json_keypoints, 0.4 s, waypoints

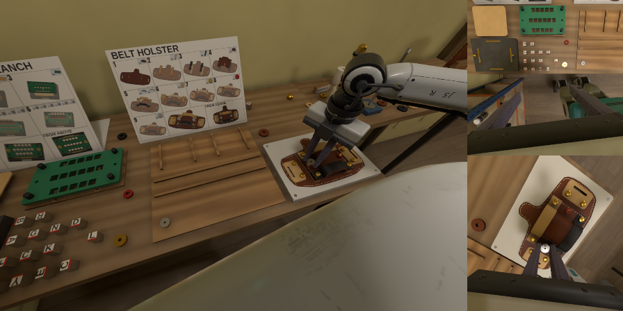R 319 -380 55, 0 1 -100, -96 -28 0, 22. L 300 310 314, 0 0 -100, 0 -100 0, 128. Base. Head -25 52. Camera 138 -32 473, 56 -26 -79, -43 -90 0
{"right": {"points": [319.2, -381.1, 174.5, 339.0, -374.6, 54.5, 298.5, -386.3, 54.6]}, "left": {"points": [299.7, 309.8, 434.2, 300.0, 235.7, 314.3, 299.7, 383.7, 314.2]}, "base": [0.0, 0.0, 0.000], "head": [-0.443, 0.905]}

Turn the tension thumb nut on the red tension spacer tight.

{"right": {"points": [318.8, -381.8, 174.6, 328.8, -384.0, 54.6, 309.3, -379.5, 54.6]}, "left": {"points": [299.8, 309.5, 434.3, 300.1, 235.4, 314.4, 299.8, 383.4, 314.3]}, "base": [0.1, 0.0, 0.000], "head": [-0.441, 0.904]}
